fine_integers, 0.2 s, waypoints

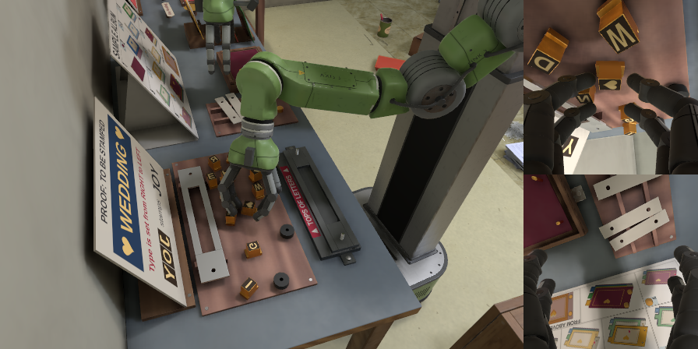R 460 -256 149, -1 0 -100, 42 91 0, 126, tips 18 -74 147, 18 74 147, -18 74 147, -18 -74 147. L 553 136 33, 28 36 -89, -79 61 0, 31, tips 18 24 146, 18 -24 147, -18 -24 147, -18 24 147. Base. Camera 727 585 633, -28 -63 -72, -92 40 1
45990,-25636,14925,-6768,-30621,35,12610,1842,-7384,14667,1842,7366,14673,-1842,7366,14673,-1842,-7366,14673,55296,13642,3254,-11950,24259,2880,3140,1842,2381,14647,1842,-2360,14668,-1842,-2390,14666,-1842,2360,14668,0,0,0

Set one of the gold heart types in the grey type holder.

46017,-25627,14941,-6766,-30619,39,12610,1842,-7381,14668,1842,7362,14675,-1842,7362,14675,-1842,-7362,14674,55290,13664,3246,-11963,24264,2861,2944,1842,2135,14646,1842,-2126,14672,-1842,-2156,14670,-1842,2126,14672,17,6,1
